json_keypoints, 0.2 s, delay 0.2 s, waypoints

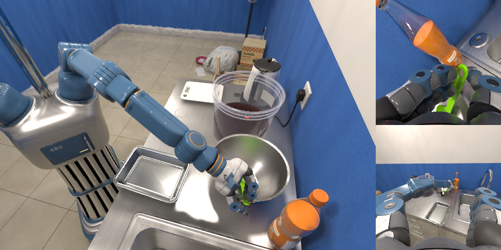R 386 -55 477, 39 92 -7, 91 -40 -12, 115, tips 0 -72 116, 15 70 117, -15 70 117. L 785 471 162, 75 50 -44, 17 -79 -59, 16, tips 0 54 116, 15 16 98, -15 16 98. Camera 926 195 701, -62 33 -72, 49 87 -2
{"right": {"points": [338.7, -164.9, 485.0, 325.0, -28.0, 485.0, 447.2, -82.0, 468.2], "thumb": [0.0, -71.6, 115.8], "index": [15.3, 70.4, 117.4], "middle": [-15.3, 70.4, 117.4]}, "left": {"points": [695.4, 411.8, 214.8, 788.2, 457.3, 151.2, 782.1, 485.3, 172.4], "thumb": [0.0, 54.1, 116.2], "index": [15.2, 15.8, 97.9], "middle": [-15.2, 15.8, 97.9]}}

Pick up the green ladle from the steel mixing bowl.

{"right": {"points": [338.0, -164.8, 485.4, 324.4, -27.9, 485.3, 446.5, -81.9, 468.6]}, "left": {"points": [696.6, 416.4, 213.8, 790.2, 460.0, 150.1, 784.3, 488.7, 171.3], "thumb": [0.0, 53.9, 116.2], "index": [15.2, 15.4, 98.2], "middle": [-15.2, 15.4, 98.2]}}
